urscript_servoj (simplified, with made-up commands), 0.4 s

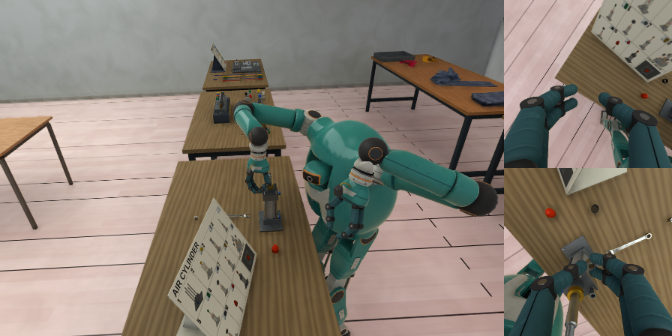R joints 107 44 -74 107 -77 89 -47, 388 -24 206, 4 1 -100, 68 -73 2, 2, tips 0 -9 144, 12 10 146, -12 9 146. L joints 131 121 -88 127 -77 94 -47, 332 421 336, 42 8 -91, 16 -99 -2, 30, tips 0 24 146, 12 -23 147, -12 -23 147. Torso joints 481. Base. Camera 778 974 940, -30 -81 -51, -93 36 -3
right: servoj([1.8741, 0.7677, -1.2842, 1.8667, -1.3370, 1.5591, -0.8209])
right: rq_move(250)
right: set_thumb([0.000, -0.009, 0.144])
right: set_index([0.012, 0.010, 0.146])
right: set_middle([-0.012, 0.009, 0.146])
left: servoj([2.2816, 2.1034, -1.5418, 2.2203, -1.3514, 1.6354, -0.8269])
left: rq_move(194)
left: set_thumb([0.000, 0.024, 0.146])
left: set_index([0.012, -0.023, 0.147])
left: set_middle([-0.012, -0.023, 0.147])
set_torso([0.481])
set_base([0.000, 0.000, 0.0000])

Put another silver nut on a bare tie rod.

right: servoj([1.8781, 0.7684, -1.2374, 1.9382, -1.2924, 1.6010, -1.0064])
right: rq_move(255)
right: set_thumb([0.000, -0.006, 0.143])
right: set_index([0.012, 0.006, 0.144])
right: set_middle([-0.012, 0.006, 0.145])
left: set_thumb([0.000, 0.025, 0.146])
set_base([0.000, 0.000, 0.0001])
